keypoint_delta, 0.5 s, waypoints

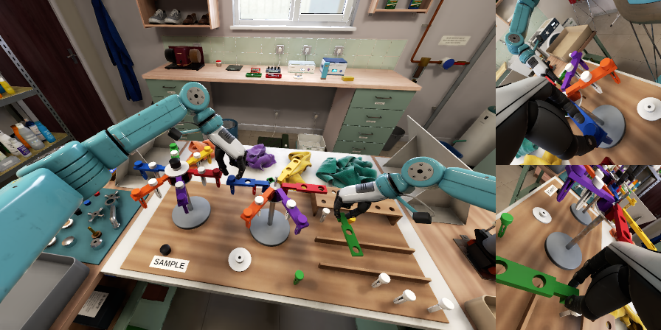R 287 472 317, 0 100 1, -93 0 36, 1, tips 13 35 124, 20 59 126, 7 44 66. L -46 366 385, -1 100 -1, -92 -1 39, 13, tips 16 -27 124, 16 -65 125, 6 -44 65. Base. Head 8 41. Camera 630, 0 65 76, 100 0 0

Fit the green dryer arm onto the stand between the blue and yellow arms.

R512445490493500497508500504t508521492i499478491m500501497 L521454432496500499506500503t500502500i500496500m500501508 B500500500
